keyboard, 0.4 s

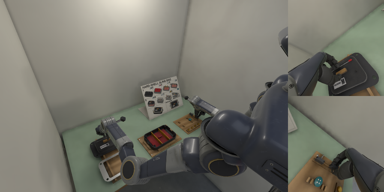R 482 779 943, 0 100 0, 83 0 56, 6, tips 15 36 124, 24 56 126, 6 57 125, -10 40 61, -21 40 55. L -228 728 651, 0 100 0, 60 0 -80, 20, tips 15 -30 124, 24 -64 125, 6 -65 126, -10 -40 66, -21 -39 60. Base. Camera 1623, 1 53 85, 100 -3 0

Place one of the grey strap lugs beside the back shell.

R> a31 r59 s20 i1 l1 x6 index 0 1 0 ring 0 1 -2 little 0 1 -2
